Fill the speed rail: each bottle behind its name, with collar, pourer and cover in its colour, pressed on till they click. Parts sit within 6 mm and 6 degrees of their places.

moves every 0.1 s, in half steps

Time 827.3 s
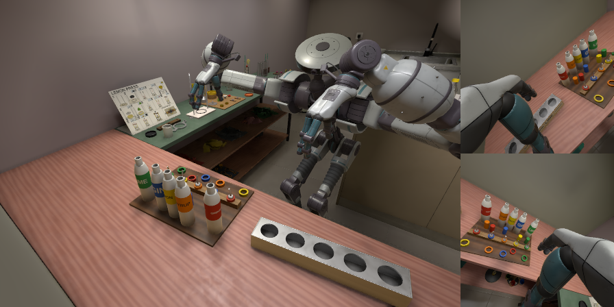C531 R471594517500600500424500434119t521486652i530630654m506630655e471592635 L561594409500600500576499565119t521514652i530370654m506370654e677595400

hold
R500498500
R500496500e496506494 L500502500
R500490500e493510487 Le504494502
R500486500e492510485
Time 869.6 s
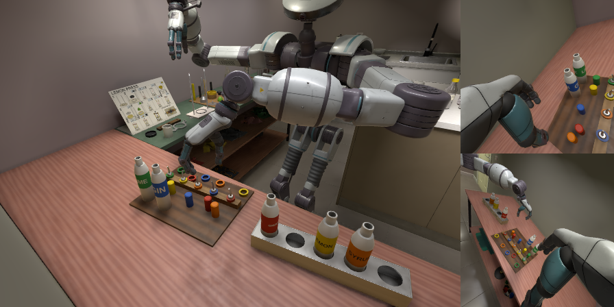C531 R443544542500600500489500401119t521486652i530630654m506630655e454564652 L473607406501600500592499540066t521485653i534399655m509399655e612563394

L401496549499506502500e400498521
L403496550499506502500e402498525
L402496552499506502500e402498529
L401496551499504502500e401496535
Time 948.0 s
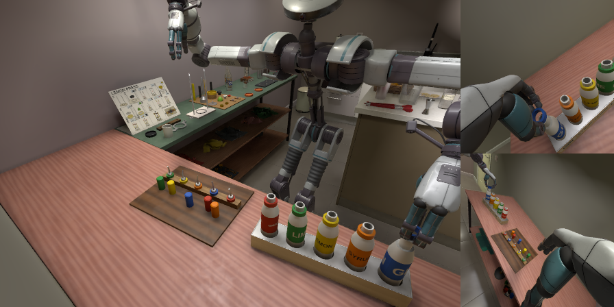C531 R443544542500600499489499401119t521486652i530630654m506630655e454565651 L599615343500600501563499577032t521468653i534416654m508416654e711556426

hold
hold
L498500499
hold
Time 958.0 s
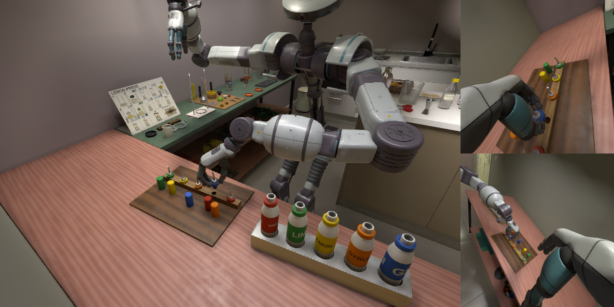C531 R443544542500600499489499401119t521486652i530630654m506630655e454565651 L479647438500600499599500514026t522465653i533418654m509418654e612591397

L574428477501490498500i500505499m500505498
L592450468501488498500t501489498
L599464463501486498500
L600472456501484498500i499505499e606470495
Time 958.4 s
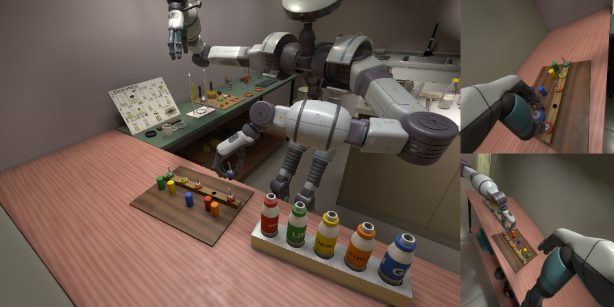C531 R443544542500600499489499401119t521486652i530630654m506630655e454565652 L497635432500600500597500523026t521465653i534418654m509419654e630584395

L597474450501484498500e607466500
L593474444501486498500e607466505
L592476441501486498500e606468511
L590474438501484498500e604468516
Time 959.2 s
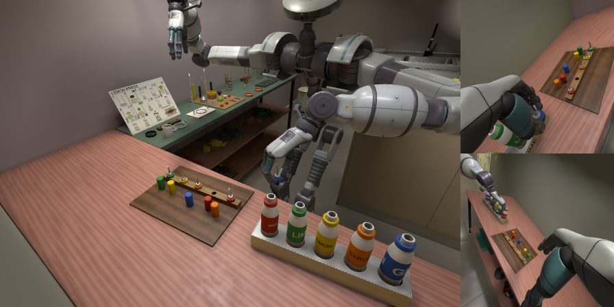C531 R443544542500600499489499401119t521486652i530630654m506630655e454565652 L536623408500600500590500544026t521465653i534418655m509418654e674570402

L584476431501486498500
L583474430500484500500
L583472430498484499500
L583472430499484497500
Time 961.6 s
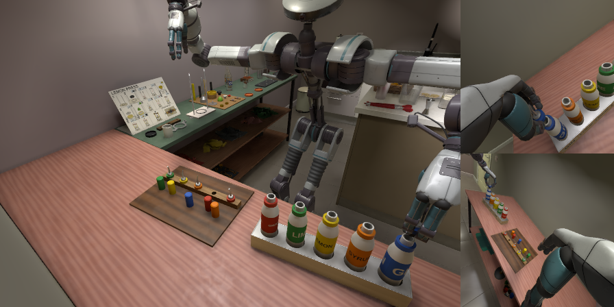C531 R443544542500600499489499401119t521486652i530630654m506630655e454565651 L599610343501600500563499577026t521465653i534418655m509418654e711556426

L501510503501500507500
L502516501
L502522501
L498528499
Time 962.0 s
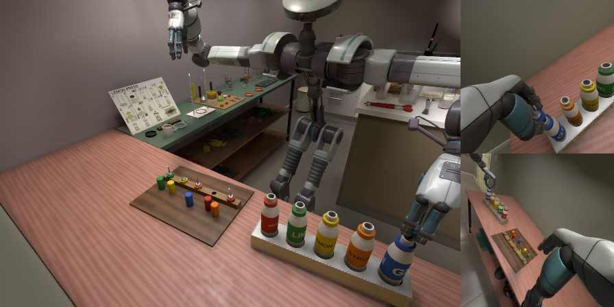C531 R443544542500600499489499401119t521486652i530630654m506630655e454565652 L599613344498600500563501577026t521465653i534418655m509418654e712556427

L498530499
L498520499
hold
L501502503
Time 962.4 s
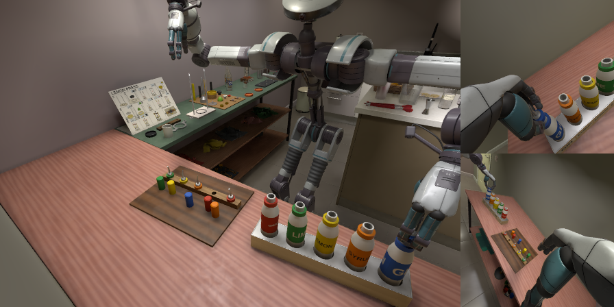C531 R443544542500600499489499401119t521486652i530630654m506630655e454565651 L599617344498600500563501577026t521465653i534418655m509419654e712556427

hold
hold
L500516500t501486497i499508498m500507498
L500530500t502474492i498514496m499513496
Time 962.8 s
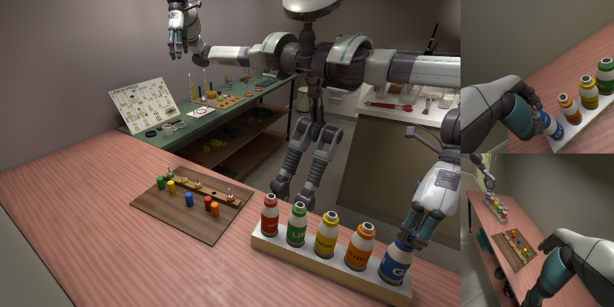C531 R443544542500600499489499401119t521486652i530630654m506630655e454565651 L599618344498600500563501577025t521465653i534419654m509419654e712556427

L500538500t504462486i497519494m499518493
L501544498t505462485m499518493
L501544498
L501540498
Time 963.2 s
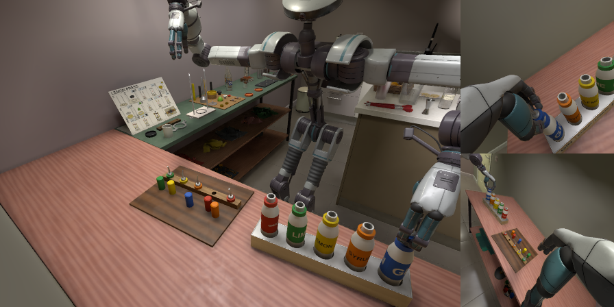C531 R443544544500600499489499401119t521486652i530630654m506630655e454565652 L599619344497600499563503577023t520463652i533420654m509419653e712556427

L501522498503500499500i498518494
L501506498502500501500
L501496498499500502500
L500490500
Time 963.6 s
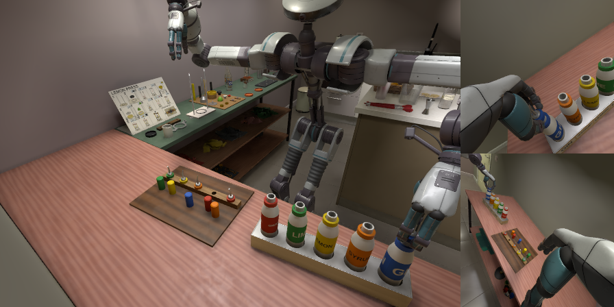C531 R443544542500600500489500401119t521486652i530630654m506630655e454565651 L599618344497600499563503577023t521463652i534420654m509419654e713556428

L500488500
hold
hold
hold
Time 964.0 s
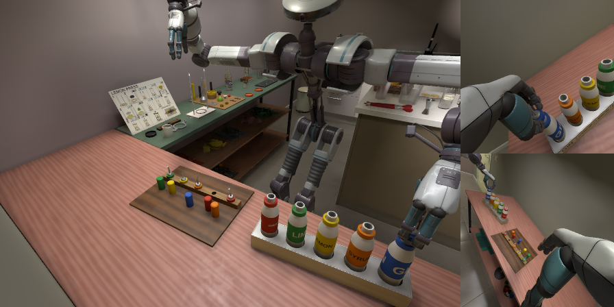C531 R443544542500600499489499401119t521486652i530630654m506630655e454565651 L599617344496600499563503577023t521463652i534420654m509419654e713555428

hold
L499500497
L499502497501500498500
L498506499
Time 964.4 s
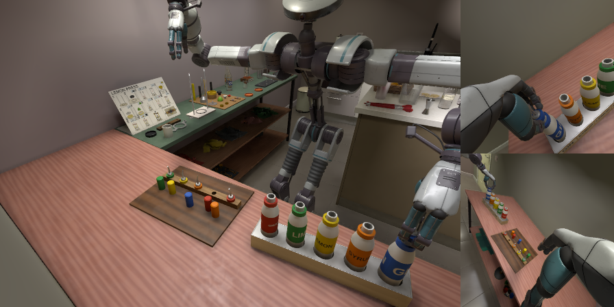C531 R443544542500600499489499401119t521486652i530630654m506630655e454565651 L599617343497600499563503577023t521463652i534420654m509419654e713555428

L500510500
Le502508501
hold
L500502500
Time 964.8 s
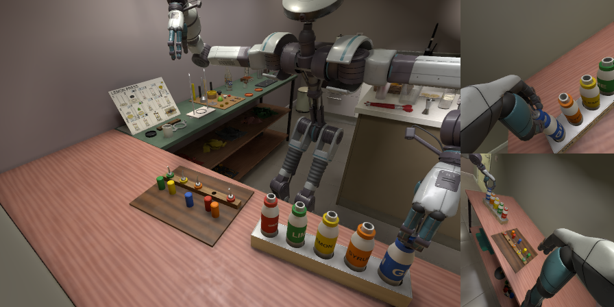C531 R443544542500600499489499401119t521486652i530630654m506630655e454565651 L599618343497600499563503577023t521463652i534420654m509419654e712557428

hold
Lt504471490i497513496m499515494
Lt501490498i499505499m500505499
Lt500501500i500499500m500499500
hold
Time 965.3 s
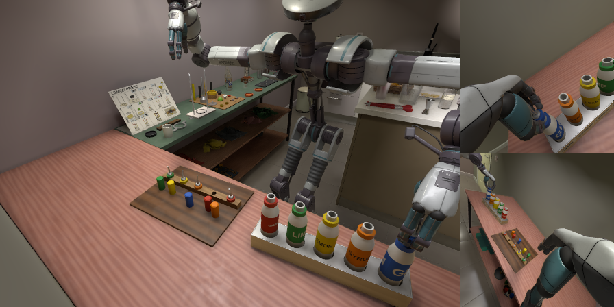C531 R443544542500600499489499401119t521486652i530630654m506630655e454565651 L599618343497600499563503577026t521465653i534419654m509418654e712557427

L500504500i500499500m500499500
Lt500500499m500499500
Lt500502500i500497500m500497500
Lt500508500i500493500m500493500
Lt500510501i499490500m500491500
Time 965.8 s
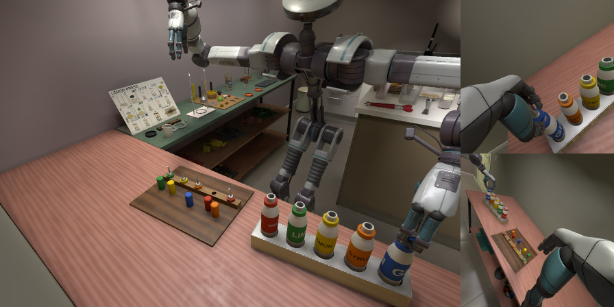C531 R443544542500600499489499401119t521486652i530630654m506630655e454565651 L599618343497600499563503577030t521467652i534416654m509415654e712557427

Lt501507501i499494500m500495500
Lt501502501i499499500m500499500
hold
L500496500t500499500
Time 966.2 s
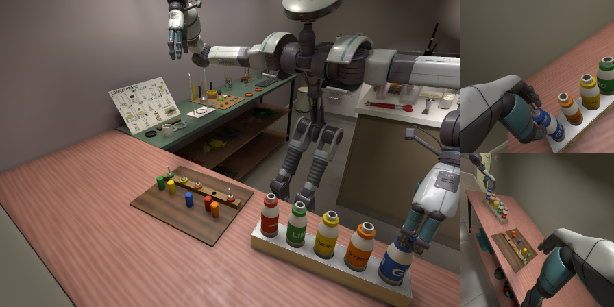C531 R443544542500600499489499401119t521486652i530630654m506630655e454565651 L599618343497600499563503577044t521474654i533410654m509410654e712557427

L500476500
L500450500
L500424500
L498414504
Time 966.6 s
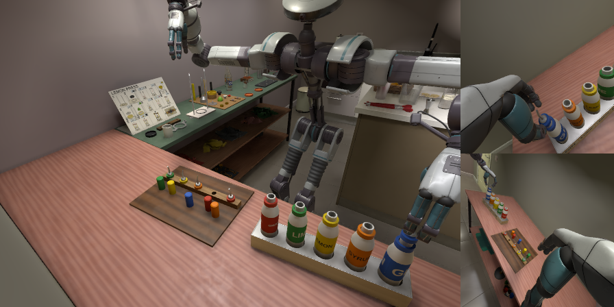C531 R443544542500600499489499401119t521486652i530630654m506630655e454565651 L599606343497600499563503578043t521474653i533410654m509410654e713556428

L487426513500502500500
L470452528
L448480550500506500500
L431502566500510500500
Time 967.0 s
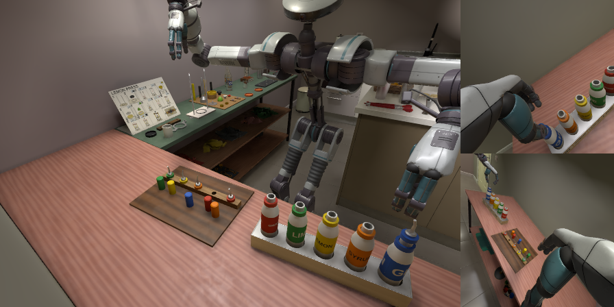C531 R443544542500600499489499401119t521486652i530630654m506630655e454565651 L591598351497600499566503575043t521474653i533410654m509410654e711556426

L422516575501512498500
L419524576501510498500
L419526576500510500500
L422526575500512500500
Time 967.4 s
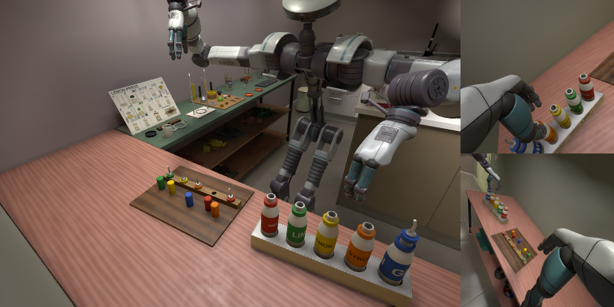C531 R443544542500600500489500401119t521486652i530630654m506630655e454565651 L574603367498600499571503570043t521474653i533410654m509410654e704558420

L422526575500512500500
L422528575501512498500
L419528576501512498500
L420528574500512500500e438518462
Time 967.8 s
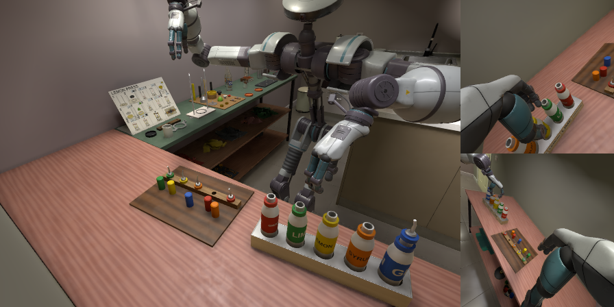C531 R443544542500600500489500401119t521486652i530630654m506630655e454565651 L556609382499600499577502563043t521474653i533410654m509410654e694563412

L420526574500512500500e436516463
L420524574500512500500e429518462
L420528574502512501500
L420526574502512501500
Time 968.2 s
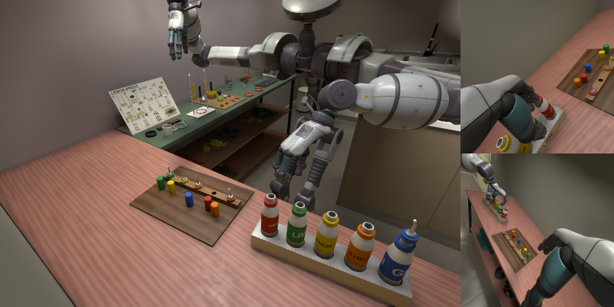C531 R443544542500600500489500401119t521486652i530630654m506630655e454565651 L539614398498600499582502557043t521474653i533410654m509410654e679567404

L420526574500512500500
L420528574501510498500
L420526574500510500500
L418526573500512500500e403526480
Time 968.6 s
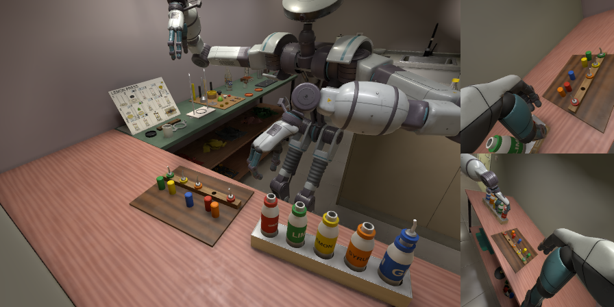C531 R443544542500600500489500401119t521486652i530630654m506630655e454565651 L524619411499600500586501551043t521474653i533410654m509410654e659574397

L418528573500512500500e401524484
L417526570500512500500e396524488
L417528570500512500500e395530494
L417524568500512500500e395528499
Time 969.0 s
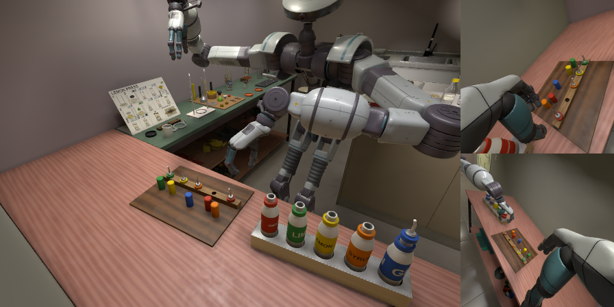C531 R443544542500600500489500401119t521486652i530630654m506630655e454565651 L503626428500600500591500542043t521474653i533410654m509410654e637579394

L415526567500512500500e394526505
L413528566500510500500e394526509
L410524562500510500500e394522514
L409526557500512500500e396524519
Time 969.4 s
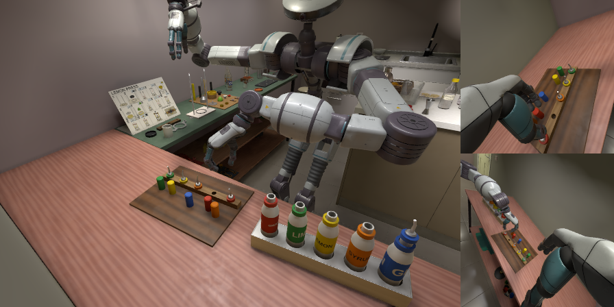C531 R443544542500600500489500401119t521486652i530630654m506630655e454565651 L485632441501600500594499535043t521474653i533410654m509410654e614585396

L402526547499512502500e401522524
L399528536499512502500e406518527
L406540527500508500500e419522528
L421552519502506501500e435528528
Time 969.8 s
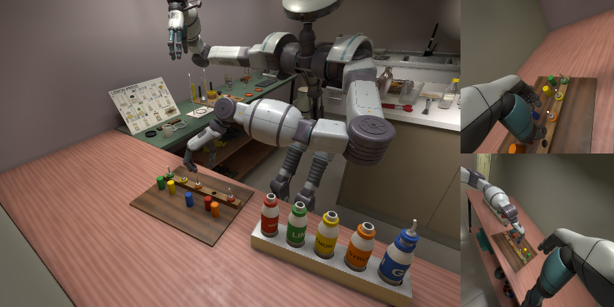C531 R443544542500600500489500401119t521486652i530630654m506630655e454565651 L464639448502600500596498528043t521474653i533410654m509410654e593589401

L451568509501504503500e466536523
L479576501e492540516
L496564498e504534509
L503548499e506524505
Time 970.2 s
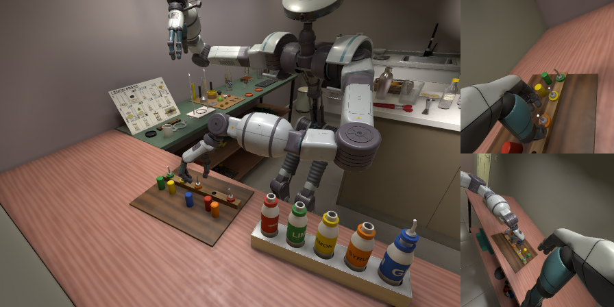C531 R443544542500600499489499401119t521486652i530630654m506630655e454565652 L459653449501600500597499526043t521474653i533410654m509410654e588596405

L501524498e505514503
hold
hold
hold
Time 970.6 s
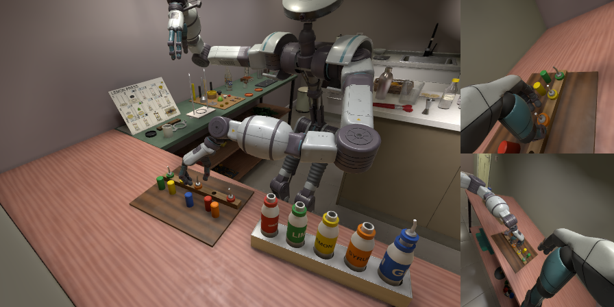C531 R443544542500600499489499401119t521486652i530630654m506630655e454565652 L459655449501600500597499526043t521474653i533410654m509410654e588598405

L501514498
L498528499
L498536499
L498528499
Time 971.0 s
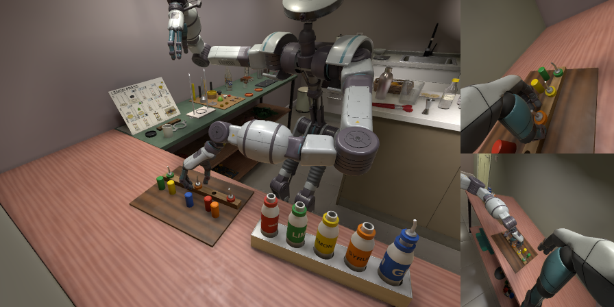C531 R443544542500600499489499401119t521486652i530630654m506630655e454565652 L459660449501600500597499526043t521474653i533410654m509410654e589600406

L500518500
hold
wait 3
Li501500500
Lt500497500i500503500m500503500
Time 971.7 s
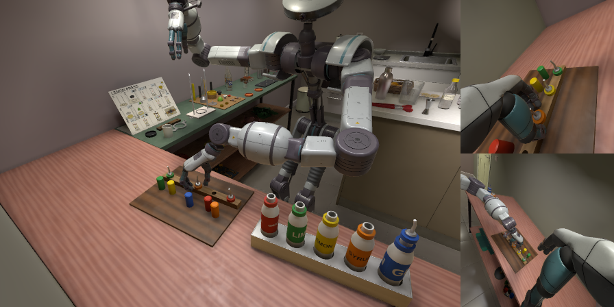C531 R443544542500600499489499401119t521486652i530630654m506630655e454565652 L459662449500600500596499526043t521474653i533410654m509410654e589601406

Lt500493500i500506500m500507500
Lt500490500i500510500m500510500
Lt500489500i500512500m500511500
Lt500497500i500502500m500501500
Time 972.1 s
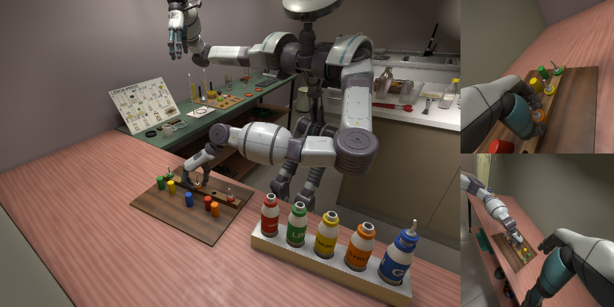C531 R443544542500600499489499401119t521486652i530630654m506630655e454565652 L459661449500600500596500526028t521466654i534417655m509419655e589601406

Lt501494498i499502499m500501499
Lt501489496i499503498m500502497
Lt501489497m500504498
L500488500t501489497i499506498m500506498
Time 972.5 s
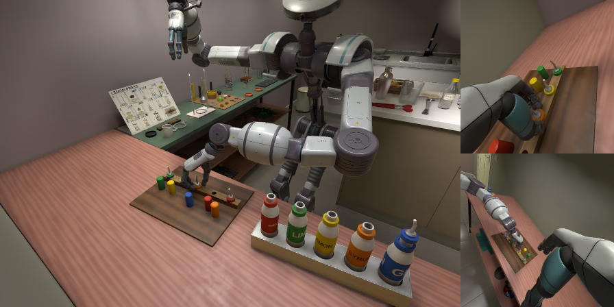C531 R443544542500600499489499401119t521486652i530630654m506630655e454565652 L459662449501600500597499526026t522464653i534417654m509418654e589601406

L500466500t501490498i499507499e495478493
L509444496e503466486
L525432490m500505499e519464480
L550432485500498500500e544466475
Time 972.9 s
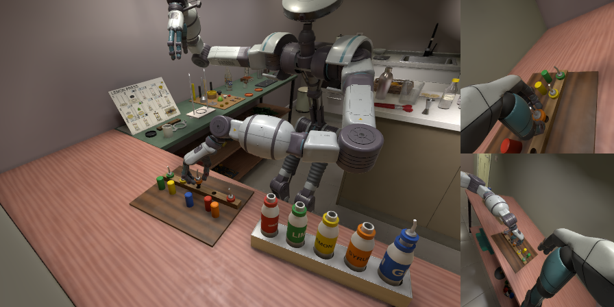C531 R442544542500600499489499401119t521486652i530630654m506630655e454565651 L461652448501600500596499526026t522465653i534418655m509419654e591596404

L576442478e569468470
L594458469501498498500e588474468
L600468461501496498500e598476471
L597470455e602474475
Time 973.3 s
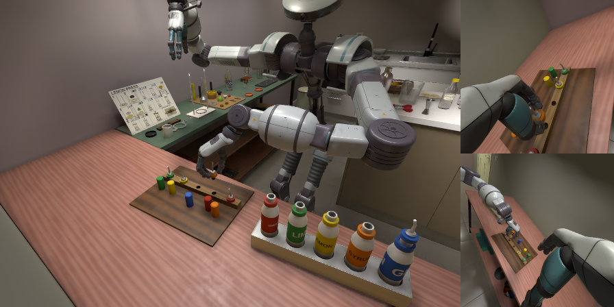C531 R443544542500600499489499401119t521486652i530630654m506630655e454565652 L480641442500600500596500529026t522465653i534418655m509419654e608590398

L593470448501496498500e605470479
L592470446501496498500e606470484
L590468442501496498500e606468491
L587468439501496498500e606466495
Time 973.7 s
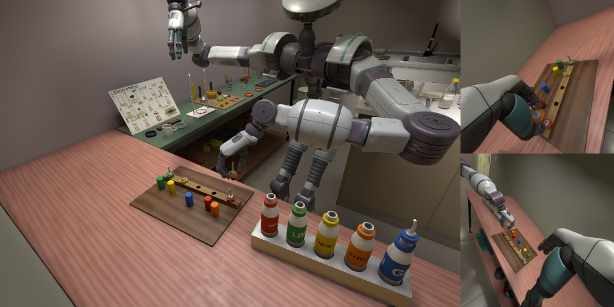C531 R443544542500600499489499401119t521486652i530630654m506630655e454565652 L499635431500600500595500531026t522465653i534418655m509419654e631584395

L586470436501496498500e605466501
L586470436501496498500e606466507
L584468435500496500500e606464513
L583470434e601466517
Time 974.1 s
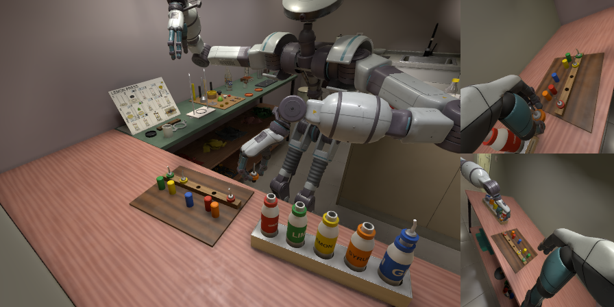C531 R443544542500600499489499401119t521486652i530630654m506630655e454565652 L518628418500600500594500534026t522465653i534418655m509419654e654577396

L581470433501496498500e599466521
L581468433501496498500
L580466430498496499500
L580470430499496497500
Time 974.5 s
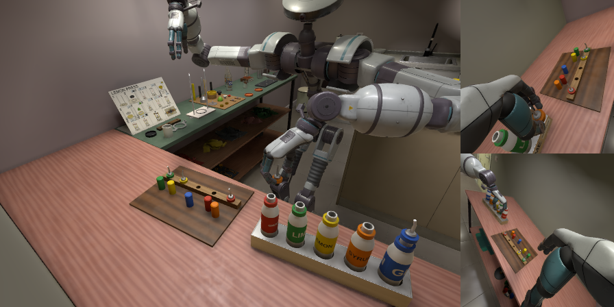C531 R443544542500600499489499401119t521486652i530630654m506630655e454565652 L535621404500600500593500536026t522465653i534418655m509419654e674570402

L580470430501496498500
L579468428500496500500
L577470427500496500500
L575468426500496500500
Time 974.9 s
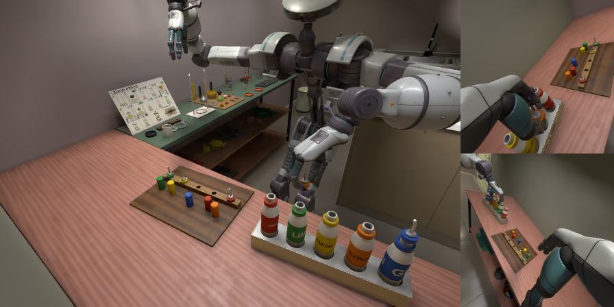C531 R443544542500600499489499401119t521486652i530630654m506630655e454565652 L553614389500600500592500539026t522465653i534418655m509419654e691564410

L573470422501496498500
L569470421501496498500
L566470419500496500500
L561472414500496500500
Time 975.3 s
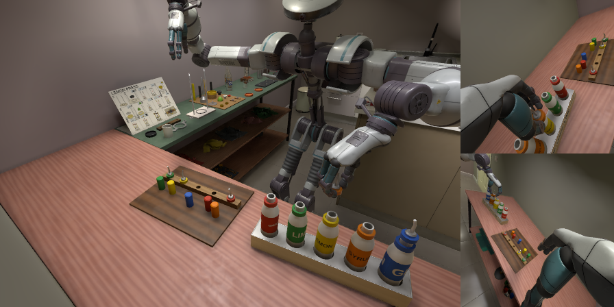C531 R443544542500600499489499401119t521486652i530630654m506630655e454565652 L568608373500600500591500541026t522465653i534418655m509419654e700560417

L555474409498496499500
L548490414499496497500
L536510429
L523526454500498500500
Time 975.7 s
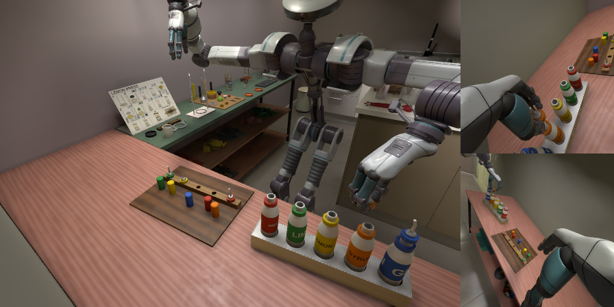C531 R443544542500600499489499401119t521486652i530630654m506630655e454565651 L579606356501600500590499543026t522465653i534418655m509419654e702559418

L511532479
L503526495
L500512500
L500502500
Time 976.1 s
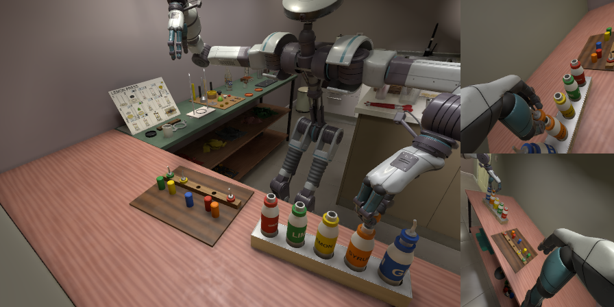C531 R443544542500600499489499401119t521486652i530630654m506630655e454565651 L581611353501600500590499544026t522465653i534418655m509419654e702560418

hold
hold
L500504500
L500508500501500503500
L500516500
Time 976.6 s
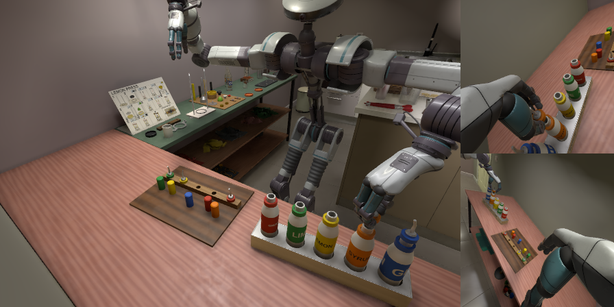C531 R443544542500600499489499401119t521486652i530630654m506630655e454565651 L580611353500600500590500544026t522465653i534418655m509419654e703559419

L500522500
L500528500
L500530500
L500520500
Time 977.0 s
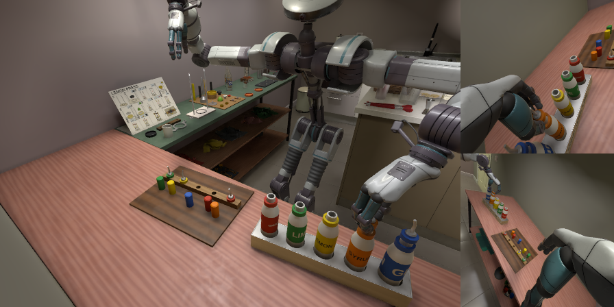C531 R443544542500600499489499401119t521486652i530630654m506630655e454565651 L581617353500600501590500544026t522465653i534418655m509419654e703560419

hold
hold
hold
L500518500t501485497i499508498m500506498
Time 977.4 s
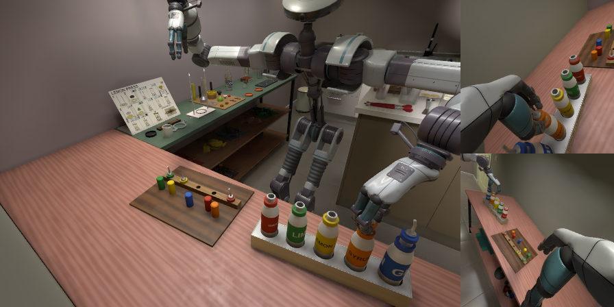C531 R443544542500600499489499401119t521486652i530630654m506630655e454565651 L580617353499600500590500544026t522465653i534418655m509419654e703560419

L500530500t502473492i498514496m499512496
L502540501t504462485i498519494m499517493
L501546498t505461485m499517493
L501544498t505462485m499518493
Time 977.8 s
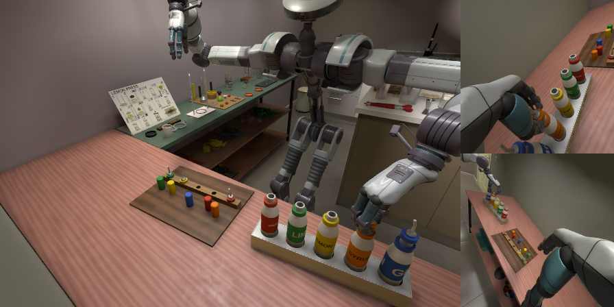C531 R443544543500600499489499401119t521486652i530630654m506630655e454565652 L581619353499600499590502544023t521463652i534419654m508420653e703560419

L499540497i497519494
L499524497502502501500
L501506498
L501498498502500501500
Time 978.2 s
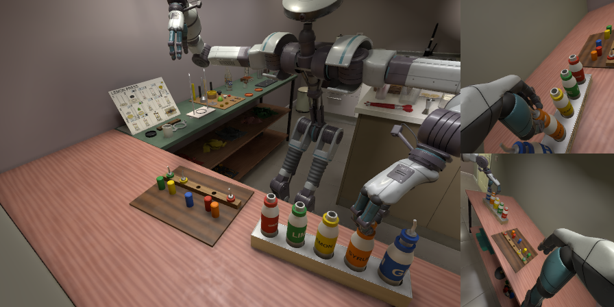C531 R443544543500600499489499401119t521486652i530630654m506630655e454565651 L581618353498600500590502543023t521463652i534419654m508420654e703559419

L499490497
L500490500
hold
hold
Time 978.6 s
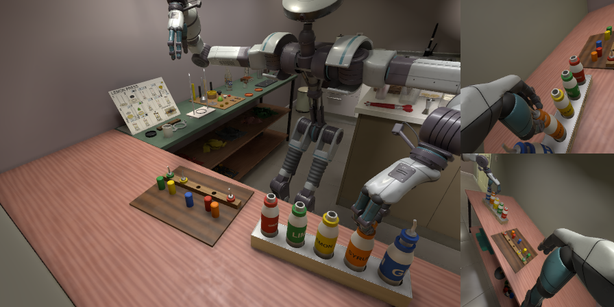C531 R443544542500600499489499401119t521486652i530630654m506630655e454565651 L581617353498600500590502544023t521463653i534419654m508420654e704559419

hold
hold
hold
L502502501
